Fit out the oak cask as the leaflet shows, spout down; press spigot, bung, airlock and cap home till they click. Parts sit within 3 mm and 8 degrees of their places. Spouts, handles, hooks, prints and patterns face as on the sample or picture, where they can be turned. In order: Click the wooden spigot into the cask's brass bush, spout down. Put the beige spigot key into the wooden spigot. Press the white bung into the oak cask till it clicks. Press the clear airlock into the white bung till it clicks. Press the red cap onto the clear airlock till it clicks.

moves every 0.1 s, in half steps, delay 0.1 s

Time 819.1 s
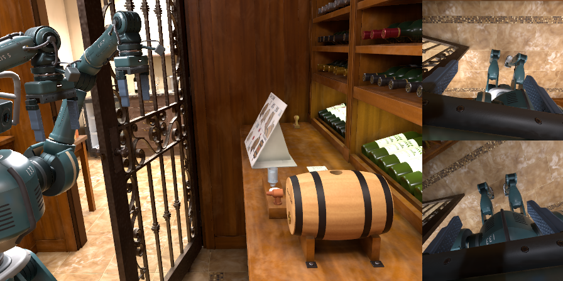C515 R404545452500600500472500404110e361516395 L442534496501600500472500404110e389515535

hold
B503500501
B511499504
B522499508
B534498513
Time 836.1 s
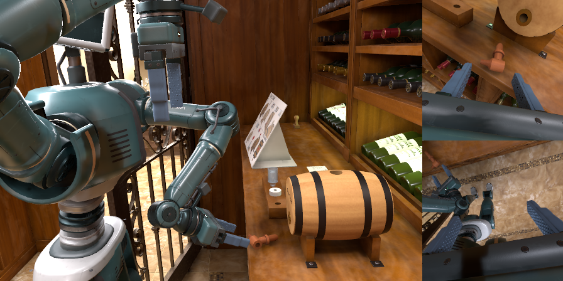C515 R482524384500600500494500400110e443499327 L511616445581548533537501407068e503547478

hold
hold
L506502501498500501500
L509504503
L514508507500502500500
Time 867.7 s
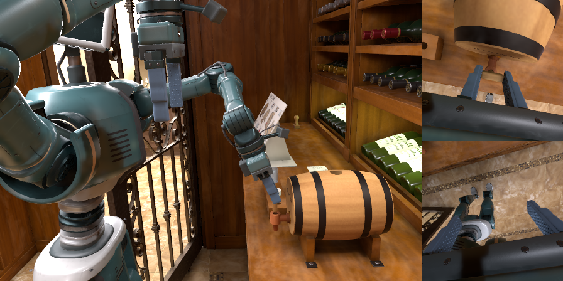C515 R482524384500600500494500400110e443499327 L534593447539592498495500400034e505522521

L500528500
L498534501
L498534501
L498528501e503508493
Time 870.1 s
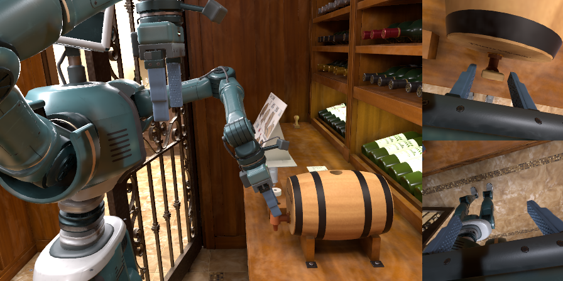C515 R482523384500600500494500400110e443499327 L534599447539592498495500400053e506525519

L481456522
L483456543
L490462564
L498478583
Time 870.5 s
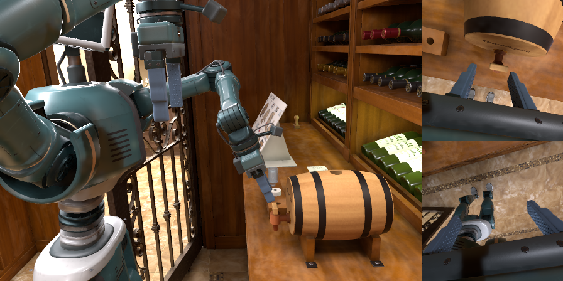C515 R482523384500600500494500400110e443499327 L530590452539592498495500400053e503521526

L505494593
L511510596e456508585
L517520597501500502500e454514579
L519530593501500504500e454522572
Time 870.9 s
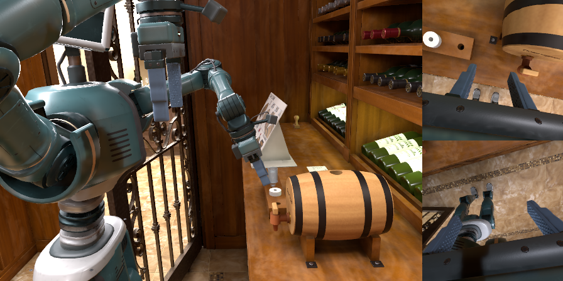C515 R482523384500600500494500400110e443499327 L531588468539592498495500400053e495521544

L523538591e456528563
L524544593501500504500e456528556
L524542590
L520538580
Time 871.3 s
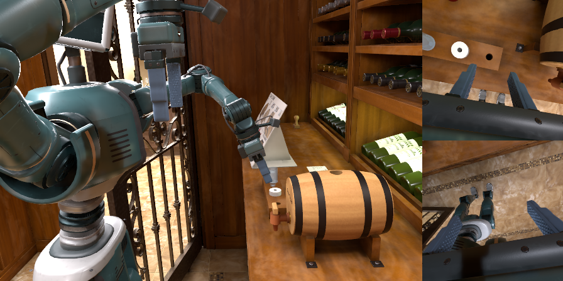C515 R482523384500600500494500400110e443499327 L535594488537593498495500400053e485526558

L518532570501500502500
L513524552
L510516532
L503508515
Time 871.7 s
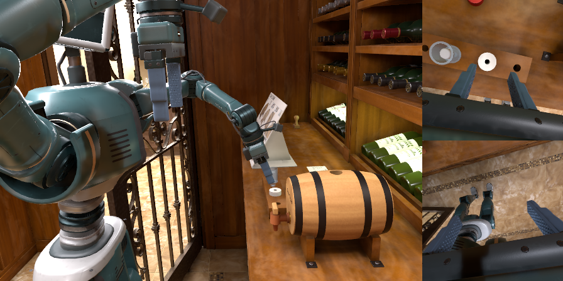C515 R482523384500600500494500400110e443499327 L540603505535594498494500400053e478530565

hold
hold
hold
hold
hold
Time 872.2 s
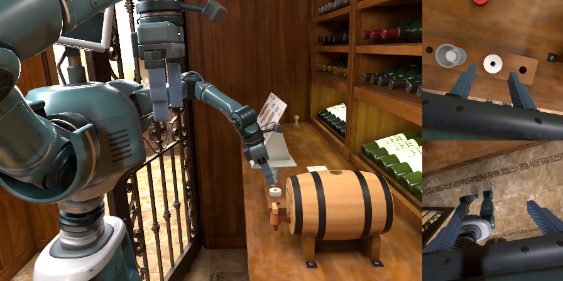C515 R482523384500600500494500400110e443499327 L540604507535594498494500400053e477531566

L501498497
hold
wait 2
L503506501
L504514499
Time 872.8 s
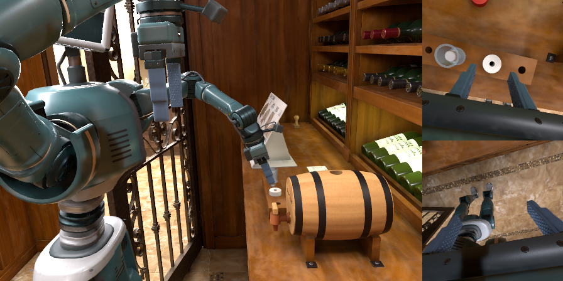C515 R482523384500600500494500400110e443499327 L540603507535594498494500400053e478531565

L509526499
L512534499498500501500
L513540501
L513538501
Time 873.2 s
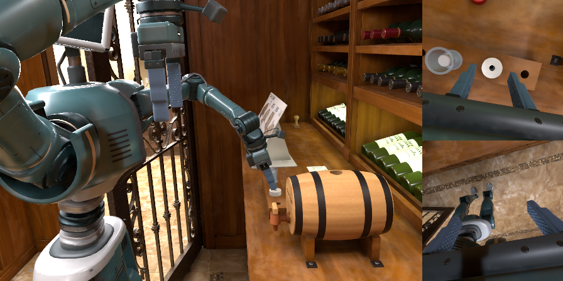C515 R482524384500600500494500400110e443499327 L542609507534594498495500400053e479533564

L510530501
L507518500
hold
L502502499
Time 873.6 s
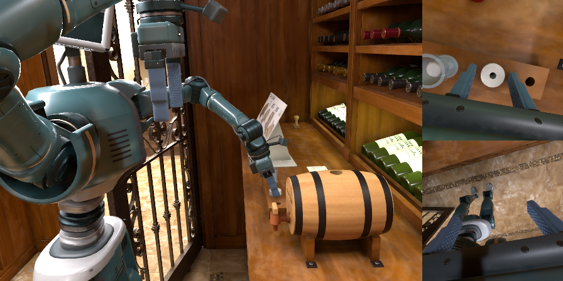C515 R482524384500600500494500400110e443499327 L544615507534594498495500400053e482535563

L500500500500500500460
L500500500500500500460
L500500500500500500460
L500500500500500500460
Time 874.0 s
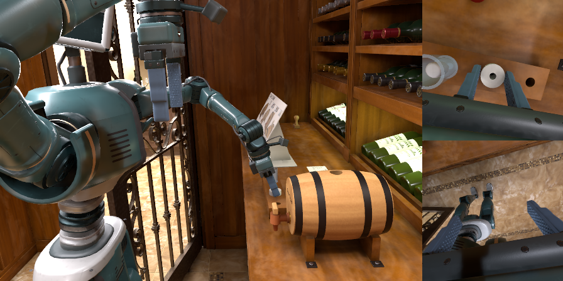C515 R482524384500600500494500400110e443499327 L544615507534594498494500400037e482535563

hold
hold
hold
hold
L500492500
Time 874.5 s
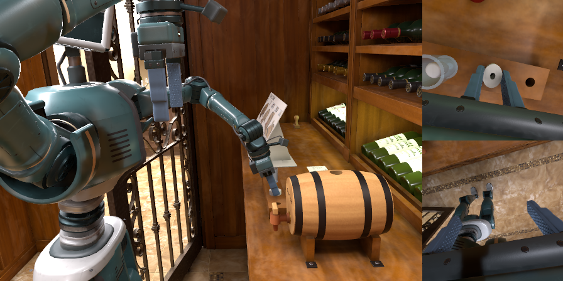C515 R482524384500600500494500400110e443499327 L544615507534594498494500400028e482535563

L499482498
L501466494e501482497
L505450489e499472498
L511434481
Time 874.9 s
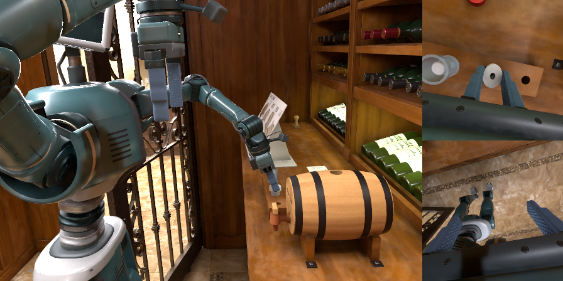C515 R482523384500600500494500400110e443499327 L544610506534594498495500400028e481533563

L516422470
L519414461
L522414454
L524414450
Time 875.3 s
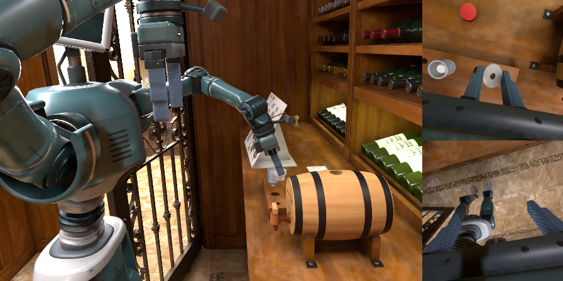C515 R482524384500600500494500400110e443499327 L547595500534594498495500400028e483527560

L526418446501500497500
L529426439501500494500
L532434433500500493500e531460443
L536444425499500491500
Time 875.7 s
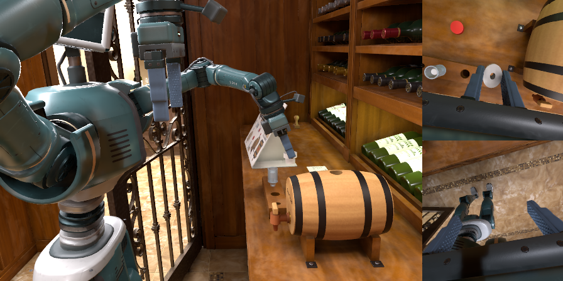C515 R482523384500600500494500400110e443499327 L553576487536593498495500400028e489520551

L541452417499500488500
L541458414498500487500
L541462414498500487500
L539472411499500488500
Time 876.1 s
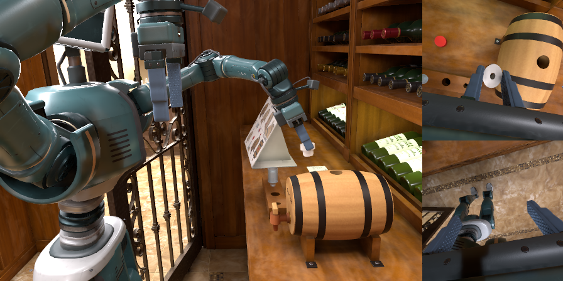C515 R482524384500600500494500400110e443499327 L561566470544590498495500400028e496514536

L535484409499500491500
L530496415
L523506427
L515510447
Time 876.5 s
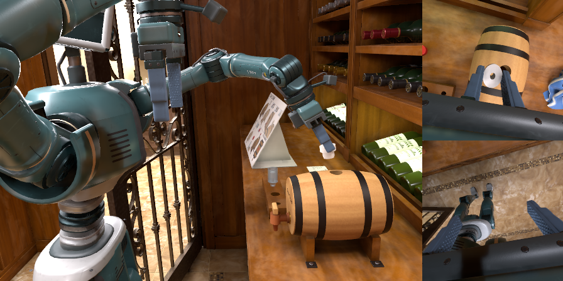C515 R482524384500600500494500400110e443499327 L568563453548588497495500400028e502513519

L509506467
L504502485
hold
hold
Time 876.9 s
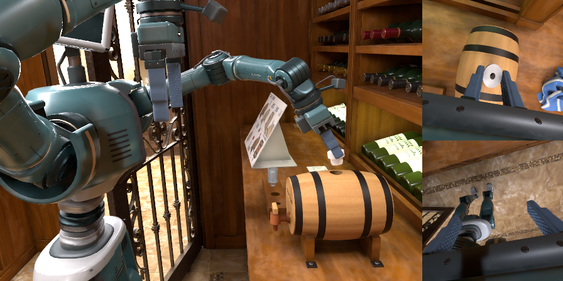C515 R482524384500600500494500400110e443499327 L570564445548588497495499400028e504514511

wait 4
L499500503
hold
hold
hold
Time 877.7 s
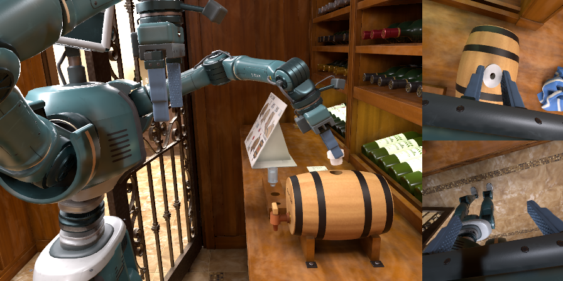C515 R482524384500600500494500400110e443499327 L570565445548588497495499400028e504514511

L499510498
L498520497
L499526498
L500522500
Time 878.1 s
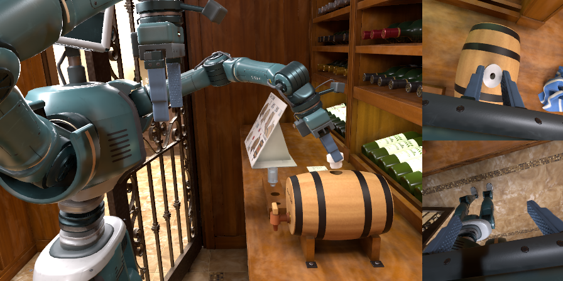C515 R482524384500600500494500400110e443499327 L570567445548588497495500400029e504515511

L500520500
L500516500
L498512501
L497508502
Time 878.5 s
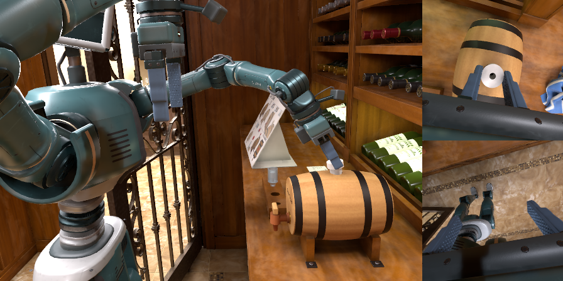C515 R482523384500600500494500400110e443499327 L570571445548588497495499400034e505517511

L498506504
L497508502
L497508499
L498510497
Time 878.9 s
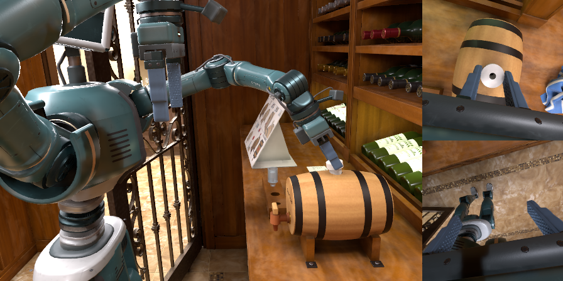C515 R482524384500600500494500400110e443499327 L569571445549587496495499400036e505517512

L498510497501500509500
L501512497501500516500
L502514499502500521500
L503518501502500521500
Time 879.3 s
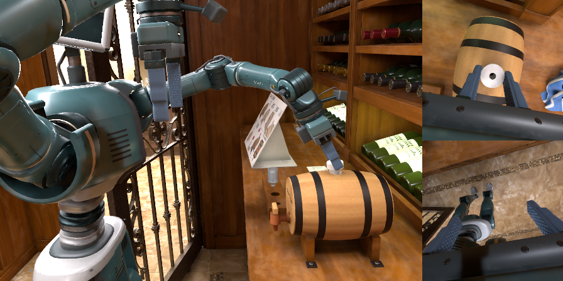C515 R482524384500600500494500400110e443499327 L570571445543590497495499400036e505518510

L503520501501500516500
L501522502499500510500
L501518502501500504500
hold
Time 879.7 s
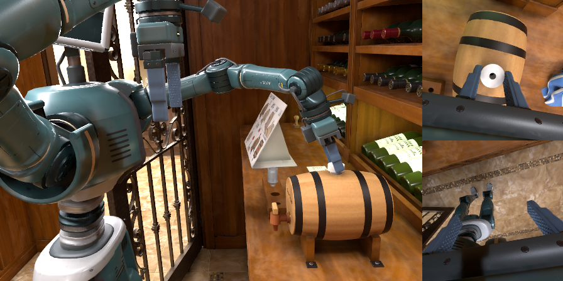C515 R481523384500600500494500400110e443499327 L570573445535593497495499400036e506520507

hold
L501526502
L501536502
L503544501
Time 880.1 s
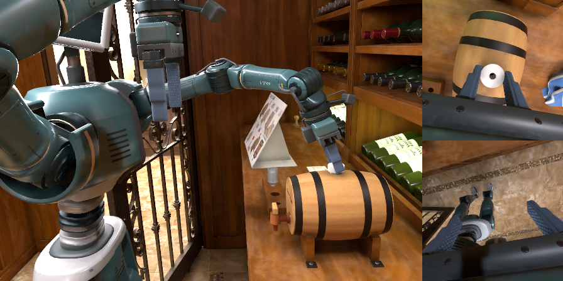C515 R481523384500600500494500400110e443499327 L570573445535593497495499400036e506520506

L503548501
L503544501
hold
hold
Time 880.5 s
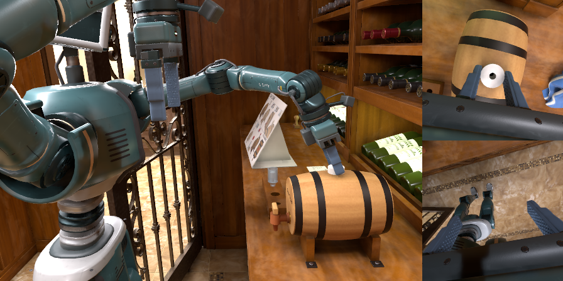C515 R481523384500600500494500400110e443499327 L570574445537593497495499400036e506521507

L501520502
L501500502
L501496502
hold
hold
